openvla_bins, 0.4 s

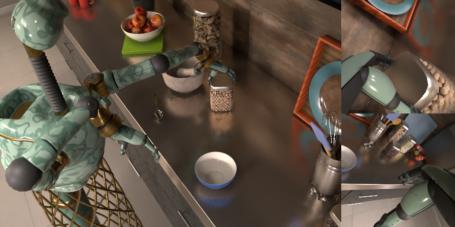R -85 112 965, 11 72 69, 96 10 -26, 81, tips 13 -10 103, 18 89 104, 3 90 105. L 215 -134 1497, 12 65 75, -99 5 11, 81, tips 12 12 102, 18 -91 102, 3 -89 105. Camera 1092, -11 -72 -69

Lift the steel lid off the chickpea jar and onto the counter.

129 128 128 128 128 128 255 128 128 128 128 128 128 128 128 128 128 118 118 128 128 128 234 127 125 128 128 130 129 128 130 128
